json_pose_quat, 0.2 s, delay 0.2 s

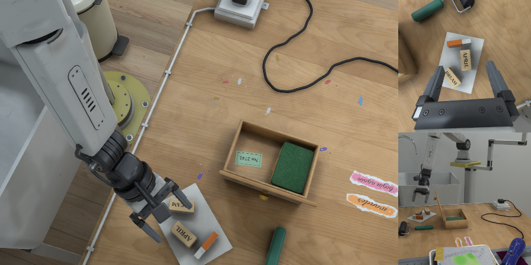R 655 51 844, 62 27 -74, 40 -92 0, 68. Camera 791 47 1600, -33 15 -93, 43 91 0
{"arm": {"position": [0.655, 0.051, 0.844], "rotation": [0.073, -0.913, -0.190, -0.354], "gripper": 0.068}}

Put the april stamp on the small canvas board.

{"arm": {"position": [0.637, 0.043, 0.885], "rotation": [0.074, -0.913, -0.191, -0.353]}}
